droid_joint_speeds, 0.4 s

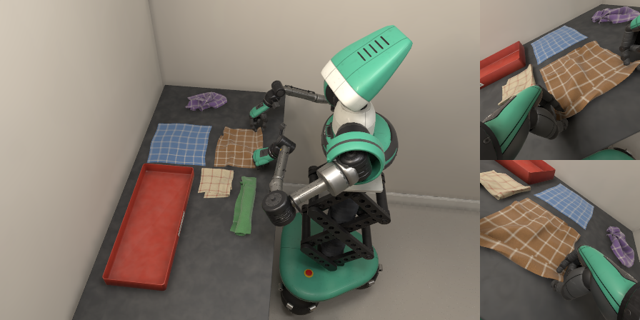R joints -7 35 7 129 43 -82 15, 390 -254 870, -14 16 -98, 98 14 -11, 8, tips 15 30 124, 15 63 125, 6 44 73, -10 40 65, -22 39 59. L joints 71 33 -95 128 29 -80 105, 353 -38 871, -9 -26 -96, -100 0 9, 4, tips 15 -33 124, 15 -61 125, 7 -43 70, -10 -41 62, -21 -39 57. Torso joints 276. Base. Camera 299 1194 2229, 8 -67 -74, -99 -12 0

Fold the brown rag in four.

[-0.02, 0.01, 0.01, 0.02, 0.01, -0.04, 0.02, 0.84, 0.000, -0.013, 0.001, 0.001, 0.012, 0.000, 0.000, -0.001, 0.004, 0.000, 0.000, 0.000, 0.000, 0.000, 0.000, -0.01, -0.01, 0.00, 0.03, -0.02, -0.03, 0.02, 0.85, 0.001, 0.012, 0.000, -0.001, -0.012, 0.000, -0.002, 0.000, 0.006, 0.000, 0.000, 0.006, -0.001, 0.000, 0.003, 0.000, 0.000, 0.000, 0.000]
